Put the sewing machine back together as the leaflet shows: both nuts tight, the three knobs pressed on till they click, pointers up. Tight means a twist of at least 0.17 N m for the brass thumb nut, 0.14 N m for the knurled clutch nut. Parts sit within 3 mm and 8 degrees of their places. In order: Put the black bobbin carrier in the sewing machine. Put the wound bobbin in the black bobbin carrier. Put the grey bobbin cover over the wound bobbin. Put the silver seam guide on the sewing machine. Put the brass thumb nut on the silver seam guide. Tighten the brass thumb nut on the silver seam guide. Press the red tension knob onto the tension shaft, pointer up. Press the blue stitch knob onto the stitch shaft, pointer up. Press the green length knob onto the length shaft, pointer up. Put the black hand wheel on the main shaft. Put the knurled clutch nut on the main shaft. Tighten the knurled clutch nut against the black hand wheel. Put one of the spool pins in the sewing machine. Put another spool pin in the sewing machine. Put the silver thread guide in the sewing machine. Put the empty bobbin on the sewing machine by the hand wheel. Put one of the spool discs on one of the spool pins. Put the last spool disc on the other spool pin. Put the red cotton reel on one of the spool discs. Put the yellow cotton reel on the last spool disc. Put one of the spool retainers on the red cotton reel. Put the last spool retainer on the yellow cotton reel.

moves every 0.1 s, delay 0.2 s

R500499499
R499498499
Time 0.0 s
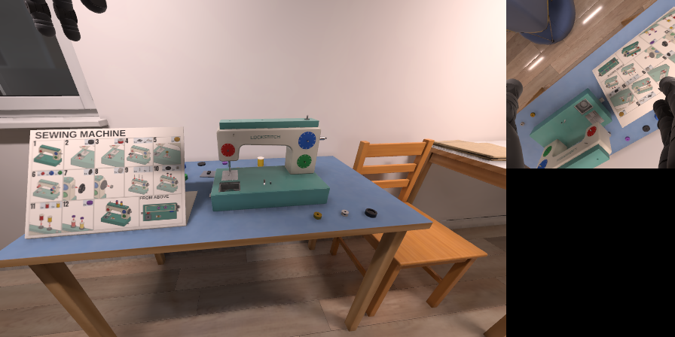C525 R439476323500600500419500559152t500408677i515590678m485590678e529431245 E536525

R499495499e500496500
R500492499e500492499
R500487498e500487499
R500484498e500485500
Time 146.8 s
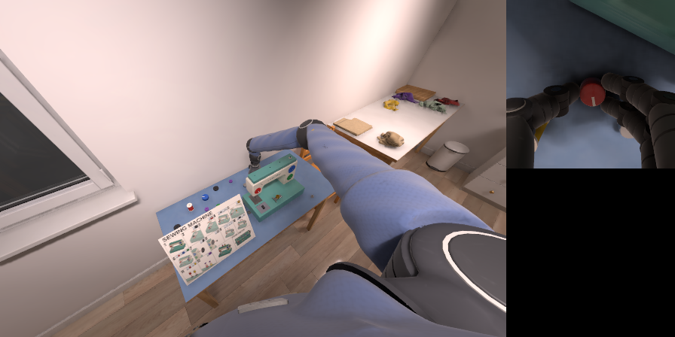C546 R504746457500600500443500418022t500477677i515522678m485523678e557594386 E480545

Rt500524489
R500497498i500482493m500480493
R500495498t500522490
R500493499e494498501
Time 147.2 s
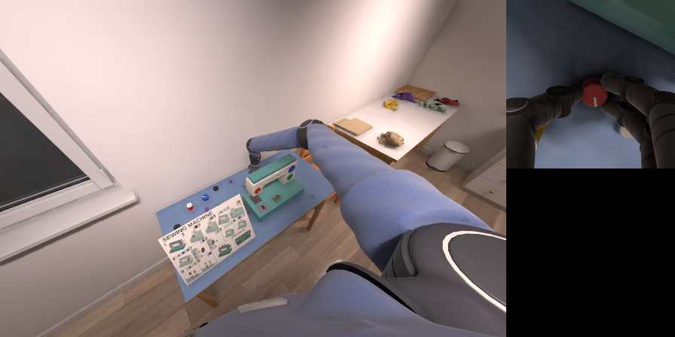C546 R504746457500600500443500418019t500480676i515521678m485522678e557594386 E480545

R499492499
R498490499
R500489498
R500488499
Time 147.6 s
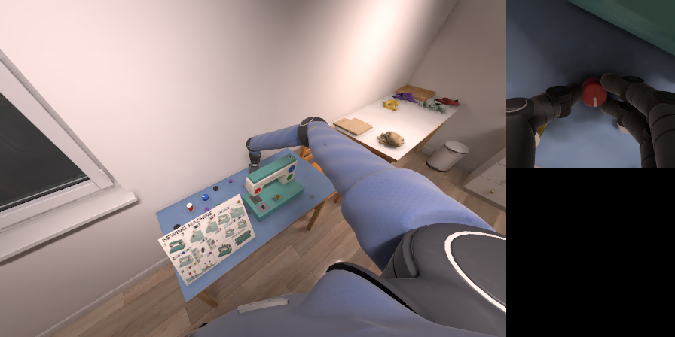C546 R504743457500600500443500418019t500480676i515521678m485522678e558591387 E480545

R500489499
R499493498
hold
hold
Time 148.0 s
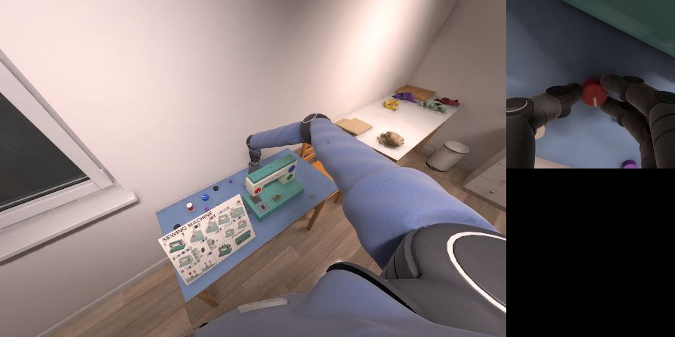C546 R504740457500600500443500418019t500480676i515521678m485522678e560588388 E480545

hold
R500487499
R500474499
R500460499
R500452498
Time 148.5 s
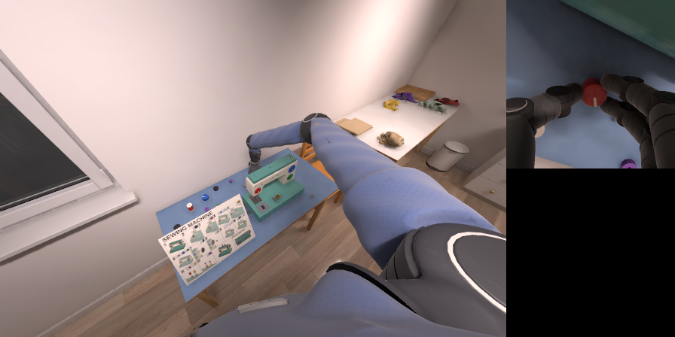C546 R504736457500600500443500418019t500480676i515521678m485522678e563585388 E480545

R500442498500500500500e514466505
R499436498500500500500e514462504
R499433498500500500500e516462501
R499432497500500501500e516462501
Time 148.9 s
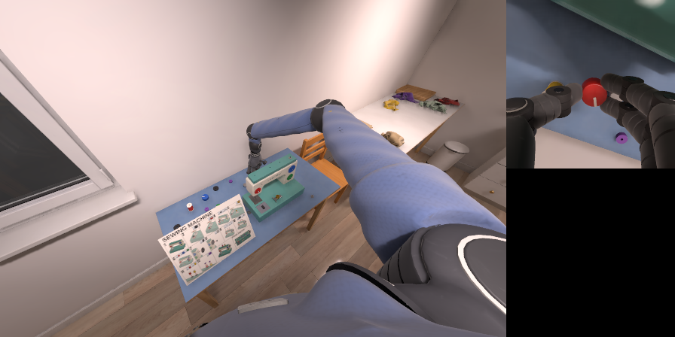C546 R504715457500600501443501418019t500480676i515521678m485522678e572569390 E480545

R500432497501500501500
R499432497502500501500
R499432495502501502500
R500432494503501502500e523467493
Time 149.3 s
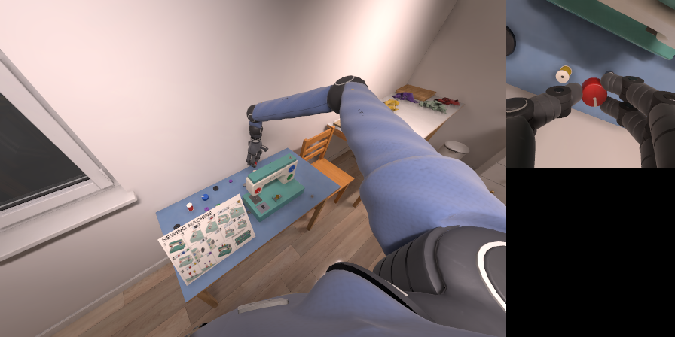C546 R504686456498600504443502418019t500480676i515521678m485522678e582551389 E480545

R501433491505502504500e529467490
R502434488507503506500e537470486
R507440483510504508500
R511447477512505511500
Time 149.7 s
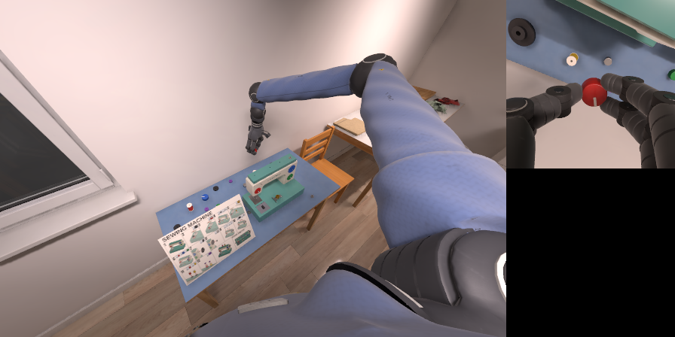C546 R504658453493599511441505419019t500480676i515521678m485522678e597537383 E480545

R515461473513505513500e567496468
R518475471514506514500e567503464
R518484470514506514500e566514461
R518493468514506515500e566524457
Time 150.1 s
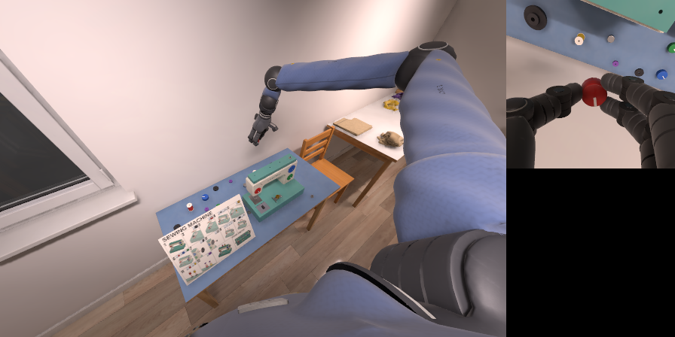C546 R509638445479593531434510425019t500480676i515521678m485522678e624534371 E480545

R518501467514505516500
R519505467514505516500
R518507468513505516500
R515510470511503515500
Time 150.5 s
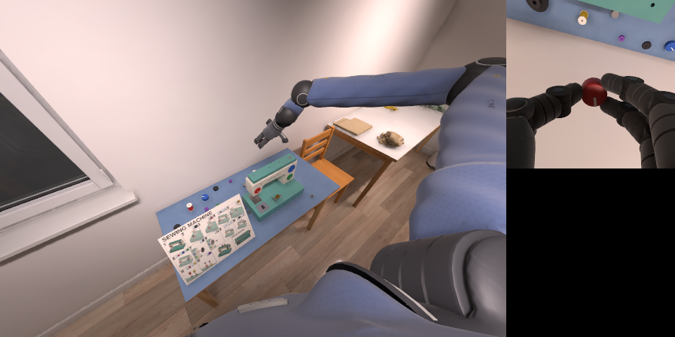C546 R516636432464578552426510434019t500480676i515521678m485522678e650544352 E480545

R512514473510502513500
R511515475510503513500
R511515475510503513500
R510519475509502512500
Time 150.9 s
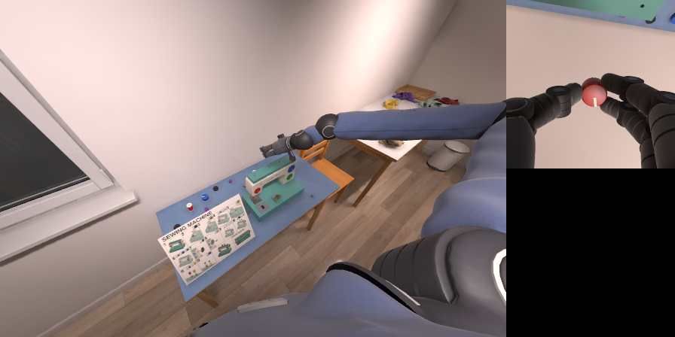C546 R522640421454560565420505440019t500480676i515521678m485522678e665556335 E480545

R508524477509502512500t500522491m500479492e510516484
R507526478509502512500
R506526479509502512500
R504532478509501511500
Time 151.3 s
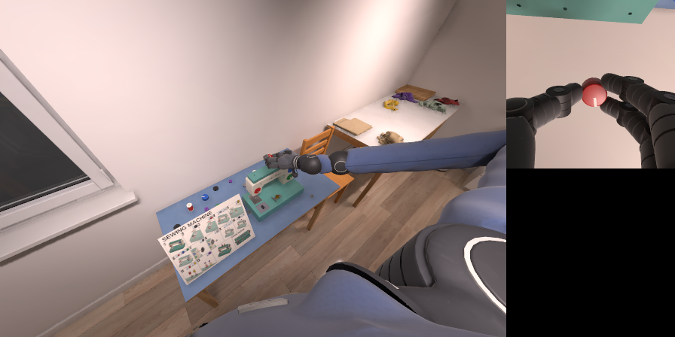C546 R525648412448544573418498443019t500480676i515521678m485522678e669564329 E480545

R502537478509501510500
R500540479509501510500
R497544479508501510500e470546526
R495549480508502509500e464554526
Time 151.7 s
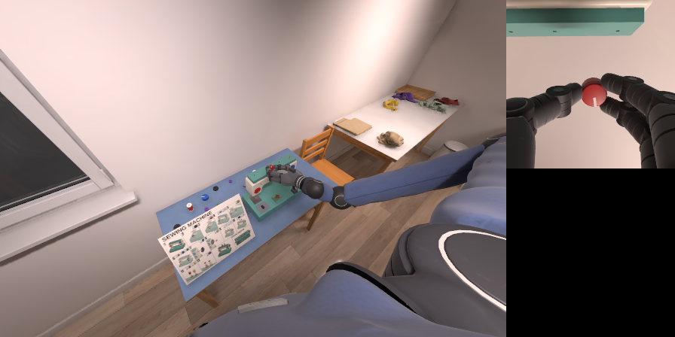C546 R527661404444527578418491444019t500480676i515520678m485522678e663577335 E480545

R492553481508502508500e460561522
R488559482507501508500e456567517
R485561484507501508500e454570511
R484555490506501507500e457563505
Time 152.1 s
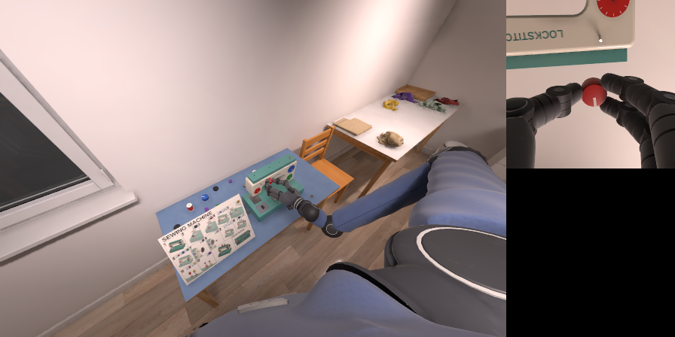C546 R525682396442512581419486444019t500480676i515520678m485522678e647601344 E480545

R484544495504501505500
R485529501503501502500e479535495
R488516504e491522492
R493507502500500500500e498510494
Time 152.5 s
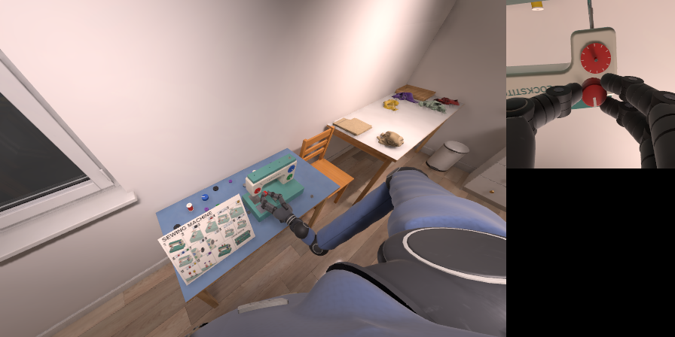C546 R519703394442501581420483443019t500480676i515520678m485522678e633622344 E480545

hold
R499499499
hold
R499499501
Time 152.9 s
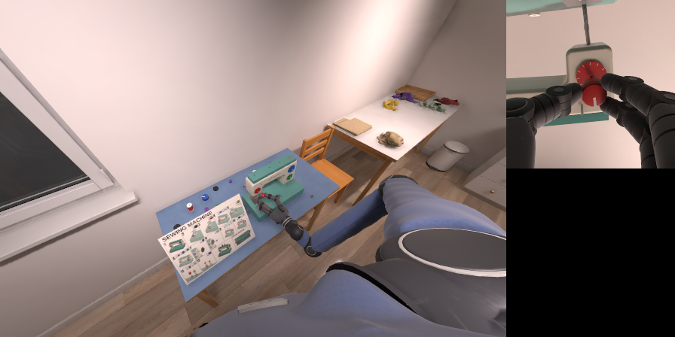C546 R517706395442500581420483443019t500480676i515520678m485522678e633625343 E480545

R496502507499501500500e502504495
R494504510e504507491
R495503507e505505491
R497499503500500499500e505502493
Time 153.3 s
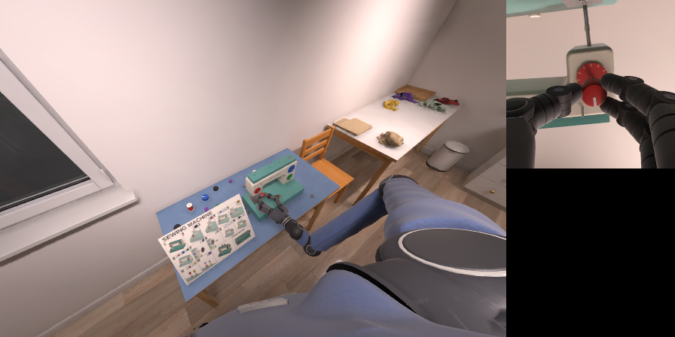C546 R516707398443501582419482444019t500480676i515520678m485522678e633626341 E480545

R498498501e505502494
R497499502e505502494
R497499502e504503494
R497499502e503502495
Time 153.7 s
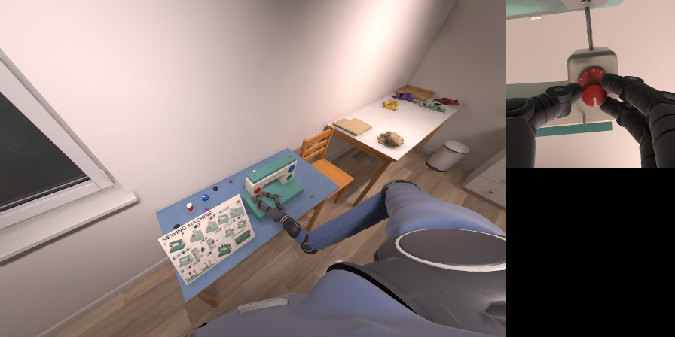C546 R515708400443501582419483444019t500480676i515520677m485522678e635628339 E480545

hold
R499498499
hold
hold
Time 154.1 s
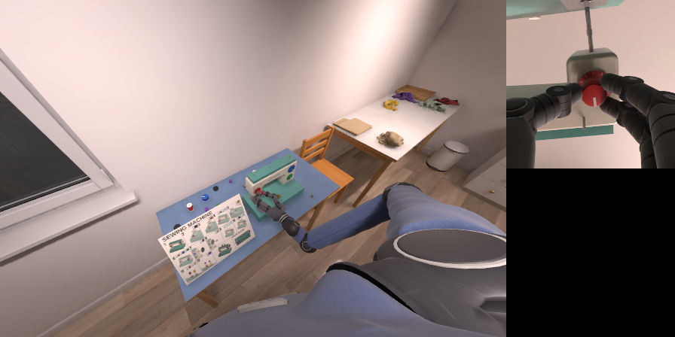C546 R514708401443501582419483444019t500480676i515520677m485522678e635629337 E480545

R498498501t500523490i500481493m500478491
R497498503t500525489i500480492m500477490
R496499504m500476490
R495499505
R494498507
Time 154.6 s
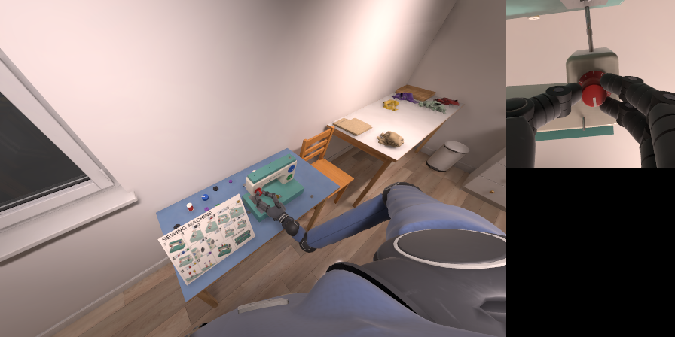C546 R513708402443501582419483444019t500480676i515520677m485522677e635629338 E480545

R493498509
R492498510t500527487m500479493
R491498511
R491497511
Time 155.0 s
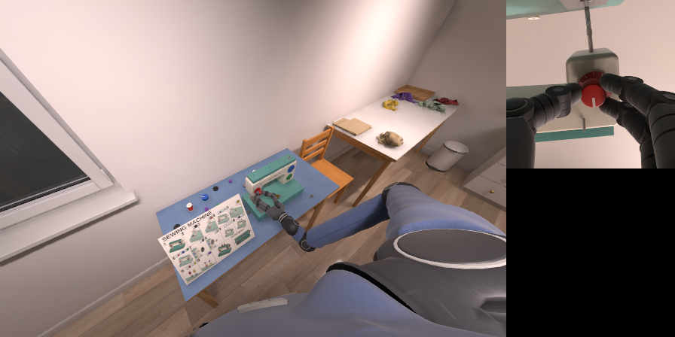C545 R512708403442501582419483443019t500479676i515519676m485521676e634629339 E480545

hold
hold
R494497508
R495497505
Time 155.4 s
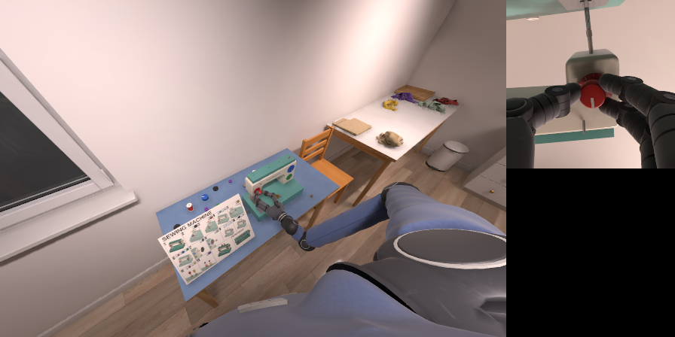C545 R512708403442501582419483443019t500479676i515519676m485521676e634629339 E480545

R497497503
R498497501
R499497499
R500497497
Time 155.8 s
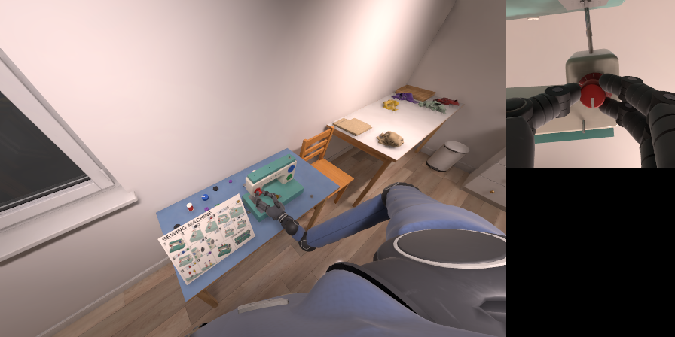C545 R513708402442501582419483444019t500479676i515519676m485521677e635629338 E480545

hold
R500498498
hold
hold
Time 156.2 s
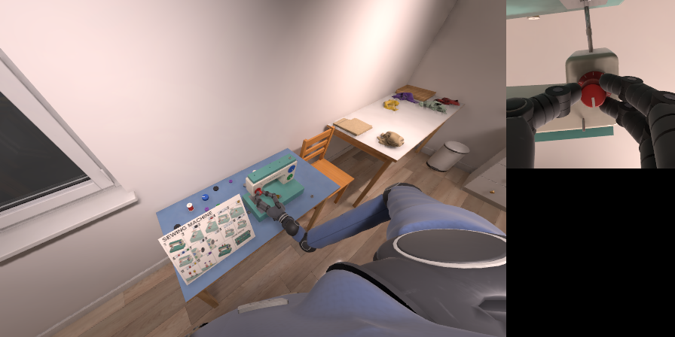C546 R513708402443501582419483444019t500479676i515519676m485521678e636629337 E480545

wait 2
R499499498
hold
Ri500481493m500478491
hold
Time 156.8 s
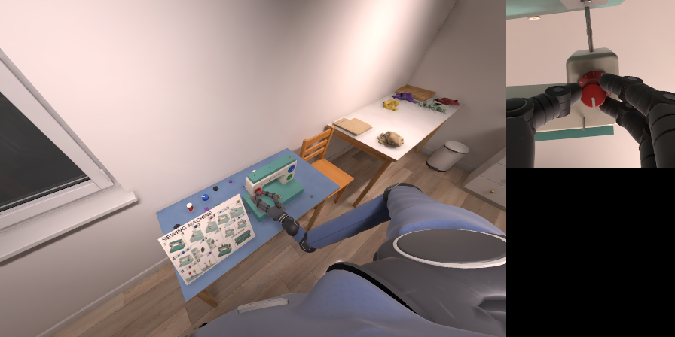C546 R514708401443501582419483444019t500479676i515519677m485521678e636629337 E480545

hold
R498499501
R497499503
R496498504
R495498505
R494498507
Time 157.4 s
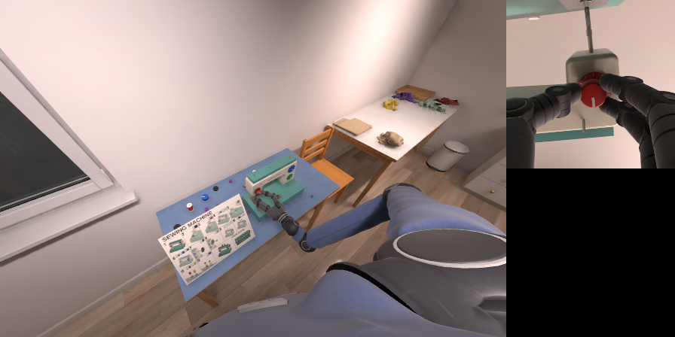C546 R513708402443501582419483444019t500479676i515519677m485521678e635629337 E480545

R493498509e494499507
R492498511m500480492
R490498512
R491497512
